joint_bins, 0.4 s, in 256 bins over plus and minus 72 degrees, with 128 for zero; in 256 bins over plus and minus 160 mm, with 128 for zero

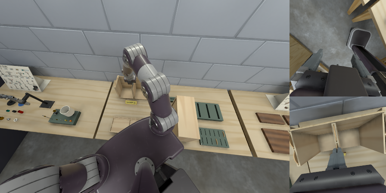R joints 4 36 30 85 -28 18 -120, 517 -251 1028, 20 -16 -97, -62 -78 0, 2. L joints 81 7 39 115 0 19 -81, 105 463 1079, 0 0 -100, 1 -100 0, 94. Torso joints 882. Base. Head -34 60. Camera -4 -36 1741, 41 -28 -87, -57 -82 0

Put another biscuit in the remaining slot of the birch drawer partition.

128 131 131 125 124 126 132 0 128 128 128 128 128 128 128 255 128 128 128 128 128 128
